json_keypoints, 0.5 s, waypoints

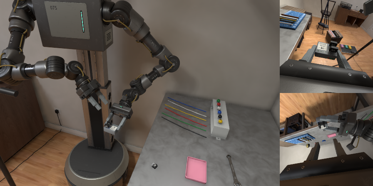R 339 224 238, 21 69 -69, -96 29 0, 45. L 352 275 120, 87 -26 -41, -29 -96 0, 65. Camera 1018 501 727, -85 -12 -51, -16 99 3
{"right": {"points": [314.2, 141.0, 320.6, 370.4, 214.5, 237.7, 308.3, 233.2, 237.5]}, "left": {"points": [246.9, 307.1, 169.5, 339.4, 234.8, 120.5, 363.8, 315.8, 120.2]}}

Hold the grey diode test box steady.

{"right": {"points": [313.5, 139.2, 326.8, 369.5, 212.5, 243.4, 307.3, 231.1, 243.3]}, "left": {"points": [246.7, 307.5, 169.5, 340.6, 239.8, 120.6, 362.3, 311.6, 120.3]}}
